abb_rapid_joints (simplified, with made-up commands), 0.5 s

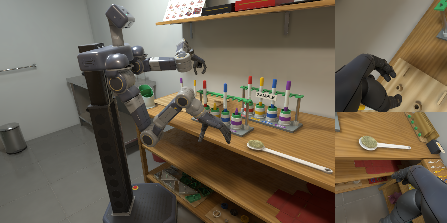R joints 12 26 14 109 10 -100 -22, 481 -321 130, 0 0 -100, 100 0 0, 96, tips 15 -12 123, 21 106 124, 4 106 125, -13 107 122, -28 104 102. L joints -16 93 74 102 -63 -88 -62, 474 426 275, 0 1 -100, -94 -35 0, 36, tips 15 -22 125, 23 -72 125, 7 -72 125, -10 -40 66, -22 -39 59. Torso joints 576. Base. Camera 383 -1173 602, -10 93 -36, 99 7 -9
T_ROB_R: MoveAbsJ [12.0,25.8,14.4,108.7,9.8,-100.1,-22.2], v10, fine, tool0;
T_ROB_R: g_MoveTo 96.0;
T_ROB_R: Set_thumb [14.9,-12.0,123.1];
T_ROB_R: Set_index [21.1,105.6,124.2];
T_ROB_R: Set_middle [3.9,106.3,125.3];
T_ROB_R: Set_ring [-12.5,106.7,121.6];
T_ROB_R: Set_little [-28.2,104.4,102.2];
T_ROB_L: MoveAbsJ [-16.2,93.1,73.9,101.7,-63.0,-88.1,-62.4], v10, fine, tool0;
T_ROB_L: g_MoveTo 35.7;
T_ROB_L: Set_thumb [15.3,-21.5,124.6];
T_ROB_L: Set_index [23.5,-72.3,125.4];
T_ROB_L: Set_middle [6.6,-72.3,125.1];
T_ROB_L: Set_ring [-10.2,-40.3,66.1];
T_ROB_L: Set_little [-21.6,-39.3,59.4];
Set_torso [576.1];
Set_base [0.0,0.0,0.0];

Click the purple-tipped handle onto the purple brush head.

T_ROB_R: MoveAbsJ [11.9,25.4,14.4,108.6,9.8,-99.5,-22.2], v10, fine, tool0;
T_ROB_L: MoveAbsJ [1.3,92.6,77.1,94.3,-61.7,-83.1,-59.4], v300, fine, tool0;
T_ROB_L: g_MoveTo 35.8;
T_ROB_L: Set_thumb [15.2,-21.7,124.6];
T_ROB_L: Set_index [23.5,-72.2,125.4];
T_ROB_L: Set_ring [-10.3,-40.0,65.7];
T_ROB_L: Set_little [-21.4,-39.6,59.1];
Set_torso [578.8];
Set_base [-0.1,0.2,0.0];
